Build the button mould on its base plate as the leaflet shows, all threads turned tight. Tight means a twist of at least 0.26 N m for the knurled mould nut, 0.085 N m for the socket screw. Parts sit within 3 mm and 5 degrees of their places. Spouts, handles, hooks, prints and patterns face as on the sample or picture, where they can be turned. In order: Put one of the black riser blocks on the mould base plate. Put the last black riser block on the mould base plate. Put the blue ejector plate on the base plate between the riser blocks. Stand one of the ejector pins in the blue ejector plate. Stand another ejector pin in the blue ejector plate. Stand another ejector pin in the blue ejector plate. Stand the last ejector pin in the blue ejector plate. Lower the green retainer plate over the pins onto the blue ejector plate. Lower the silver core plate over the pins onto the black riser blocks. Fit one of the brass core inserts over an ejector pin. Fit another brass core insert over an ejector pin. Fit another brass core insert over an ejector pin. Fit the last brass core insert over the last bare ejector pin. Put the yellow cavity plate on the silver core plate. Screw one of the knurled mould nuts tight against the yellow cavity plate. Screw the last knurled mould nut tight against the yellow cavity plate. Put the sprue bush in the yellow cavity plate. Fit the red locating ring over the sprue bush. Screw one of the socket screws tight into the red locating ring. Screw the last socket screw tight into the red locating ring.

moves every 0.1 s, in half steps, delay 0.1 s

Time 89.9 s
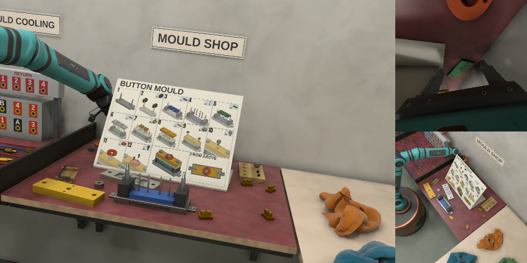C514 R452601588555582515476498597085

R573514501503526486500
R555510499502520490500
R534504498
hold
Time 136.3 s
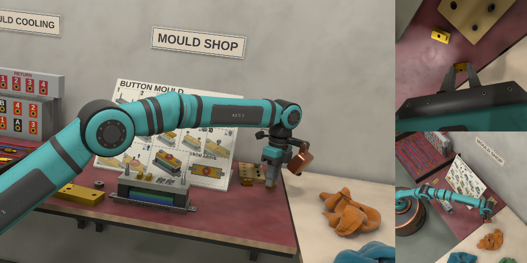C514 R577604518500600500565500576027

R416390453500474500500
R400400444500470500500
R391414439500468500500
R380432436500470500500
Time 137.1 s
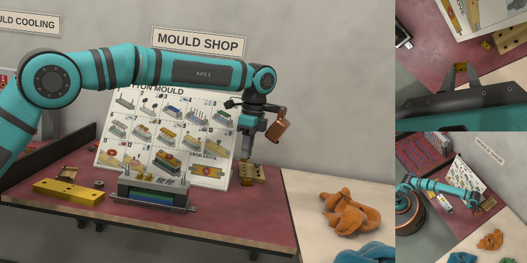C514 R548579503500600501542499591027

R363482432498480501500
R362488434498480501500
R363492432500482500500
R364496431500482500500
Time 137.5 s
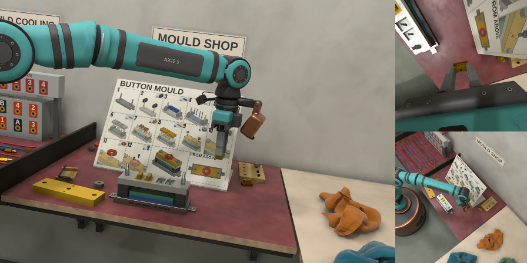C514 R525576491500600500530500595027

R363498433500482500500
R363504434500482500500
R369514438500484500500
R390530447500486500500
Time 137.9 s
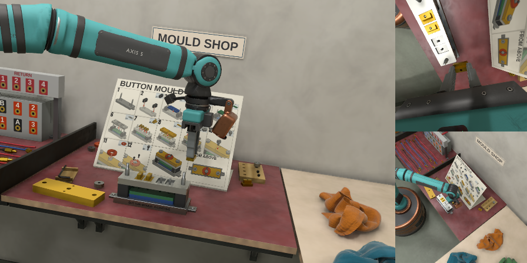C514 R507576482500600500522500598027

R416544458500490500500
R446548473
R471542485500496502500
hold
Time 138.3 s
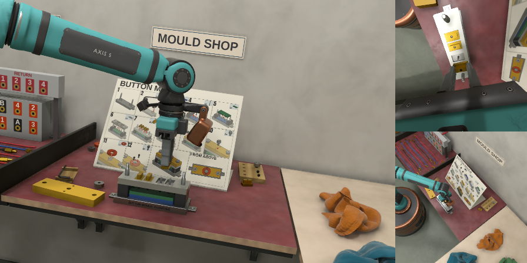C514 R493582475501600500516500599027

R493512497
hold
hold
hold
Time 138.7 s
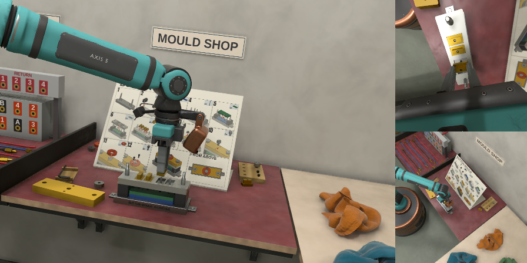C514 R491586474500600500515500599027

R498502500
R498506500
R498512500
R498516498
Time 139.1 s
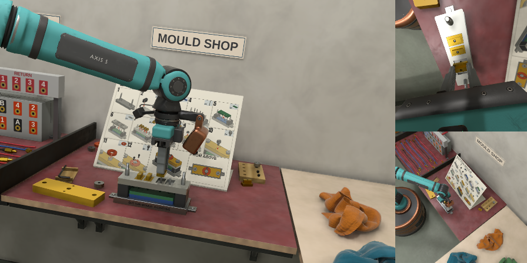C514 R491587474500600500515500599027

R498522498
R496528499
R496526499
R496520501
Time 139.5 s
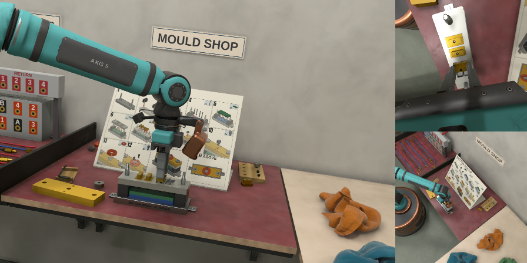C514 R491591474500600500515500599027

R498510500
hold
hold
R498498498
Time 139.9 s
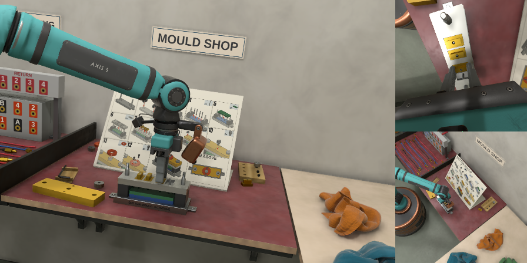C514 R491593474500600500515500599027

hold
hold
R498498498500500498520
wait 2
R498498500500500500500
R498488500
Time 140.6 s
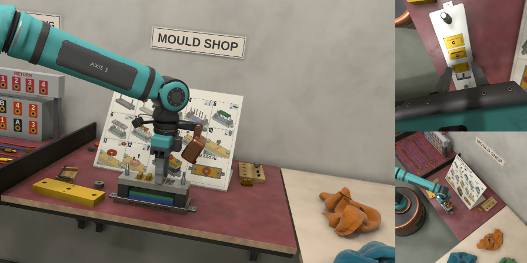C514 R491593474500600500515500599047

R498468500
R511444506500504502500
R533424517501510504500
R564426533501518508500
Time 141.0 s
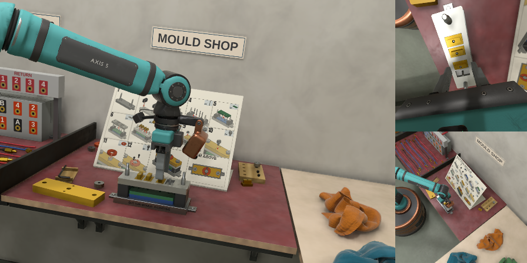C514 R492587475499600500516500599047

R593442547502526510500
R611464556502530512500
R621482563503534514500
R624492566506536513500
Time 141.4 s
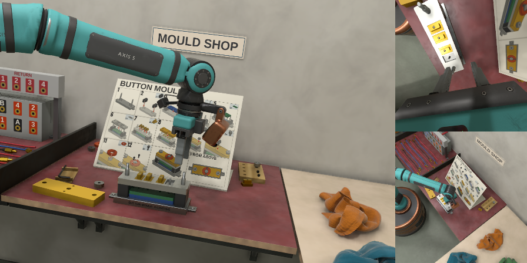C514 R508579483494600502530500595047

R626496567506536513500
R626500568507538514500
R626502570508540514500
R623506574510542515500
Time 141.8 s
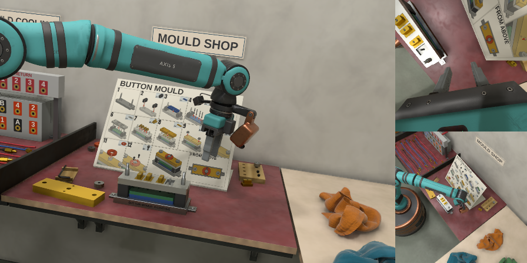C514 R527579493487599507549500587047

R621510577511546515500
R616516582514552515500
R610526591517558517500
R596538597522566518500
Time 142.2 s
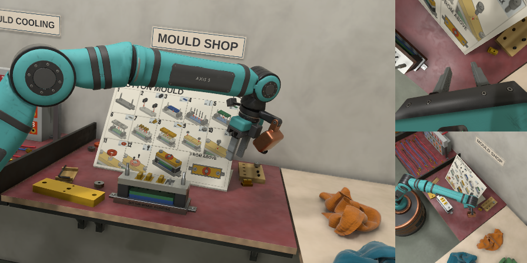C514 R544581504483597515567500574047

R578552603527574519500
R555562598528576516500
R539564587527570514500
R524558567521556507500
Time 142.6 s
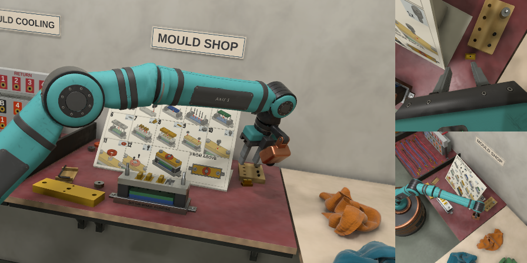C514 R556590519483592534589500545047

R514548541515538505500
R506534524
hold
hold
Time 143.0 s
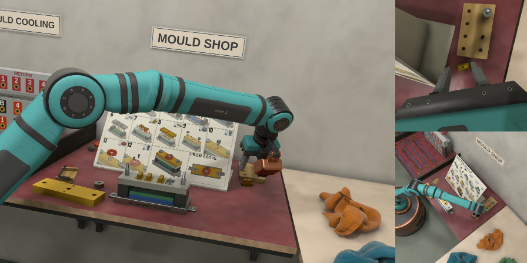C514 R559597526488589544597500525047

hold
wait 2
R498510499
R498524501500502500500
R498540501
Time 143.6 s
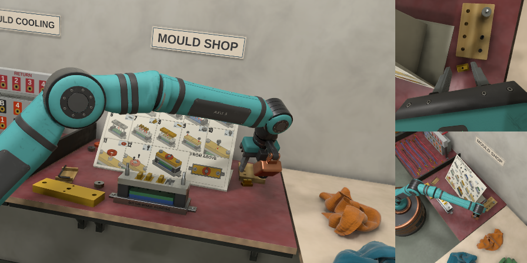C514 R559598527488589545597500525047

R498546501
R498540500
R498530500
hold
